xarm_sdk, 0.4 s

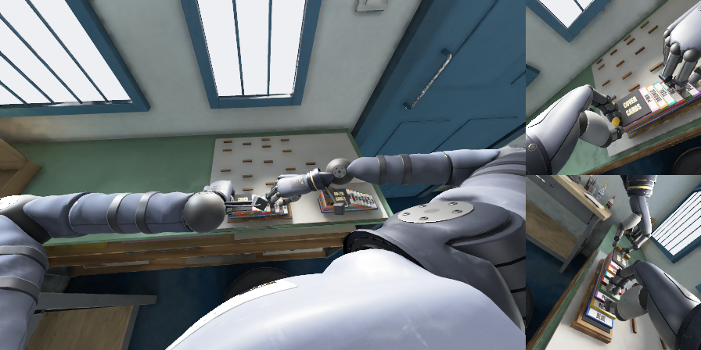R 336 -173 63, 12 32 -94, 31 89 34, 15, tips 15 32 124, 24 61 125, 6 62 125, -10 40 66, -21 39 59. L 370 -26 105, 0 0 -100, -96 28 0, 14, tips 15 -29 124, 24 -58 126, 6 -57 126, -10 -40 66, -22 -39 59. Base. Head -23 55. Camera 116 -29 597, 53 -22 -82, -39 -92 0
right.set_servo_cartesian([336.2, -173.3, 63.0, 160.1, 0.3, 160.6])
right.set_gripper_position(130)
right.move_thumb(15.0, 32.0, 124.1)
right.move_index(24.1, 61.5, 125.0)
right.move_middle(6.3, 61.9, 125.5)
right.move_ring(-9.9, 40.3, 65.7)
right.move_little(-21.4, 39.3, 59.3)
left.set_servo_cartesian([369.7, -25.9, 105.0, 179.8, 0.1, -106.3])
left.set_gripper_position(122)
left.move_thumb(14.6, -28.7, 124.1)
left.move_index(23.9, -57.7, 125.6)
left.move_middle(6.1, -57.1, 125.9)
left.move_ring(-9.8, -39.8, 66.3)
left.move_little(-21.5, -39.2, 59.4)
base.move(0.0, 0.0, 0.0)
head.move(-22.9, 54.9)

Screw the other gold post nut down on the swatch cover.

right.set_servo_cartesian([336.5, -172.4, 59.7, 160.5, 0.2, 160.7])
right.set_gripper_position(164)
right.move_thumb(14.6, 31.4, 124.6)
right.move_index(23.6, 61.9, 124.9)
right.move_middle(7.4, 69.3, 129.1)
right.move_ring(-10.2, 40.4, 65.7)
right.move_little(-21.0, 39.4, 59.3)
left.set_servo_cartesian([369.4, -25.4, 104.1, 179.7, -0.2, -142.7])
left.set_gripper_position(0)
left.move_thumb(16.3, -44.1, 120.2)
left.move_index(22.5, -50.7, 122.8)
left.move_middle(6.2, -50.0, 122.1)
left.move_ring(-9.8, -39.8, 63.3)
left.move_little(-20.5, -39.2, 56.4)
base.move(0.1, 0.0, 0.0)
